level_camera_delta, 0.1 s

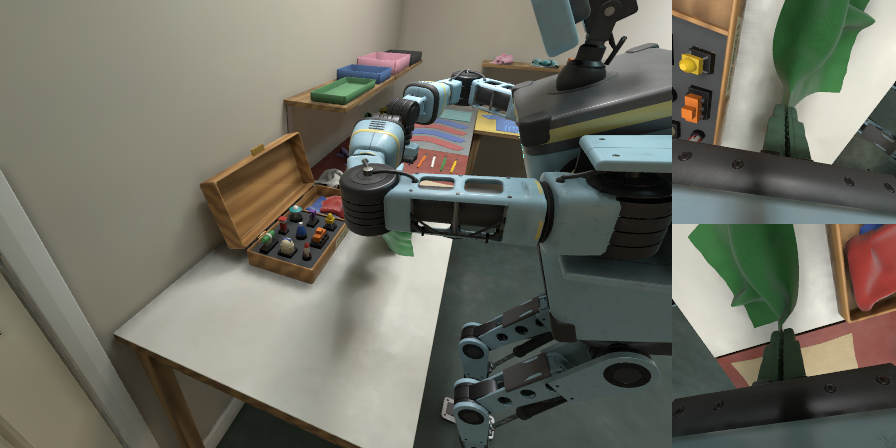R 193 443 935, 0 100 -1, -89 1 47, 2. L 124 445 779, 0 100 -1, 96 -1 -27, 2. Base. Camera 1374, 1 55 84, 100 -3 0

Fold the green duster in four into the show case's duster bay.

R493474483500493500498 L493471479500508500498 B500500500
